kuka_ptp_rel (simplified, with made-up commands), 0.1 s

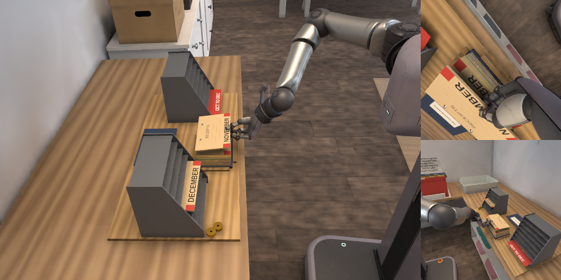R joints 88 51 59 118 19 53 97, 536 -123 856, 99 9 -12, -13 2 -99, 0, tips 12 34 104, 19 45 105, 4 45 105, -8 32 49. Torso joints 765. Base. Camera 419 772 1561, 15 -76 -64, -99 -15 -6

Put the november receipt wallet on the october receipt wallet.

PTP_REL {A1 1.51, A2 -0.58, A3 -0.36, A4 -0.88, A5 4.96, A6 -0.90, A7 -2.55}
GRIP(0.6)
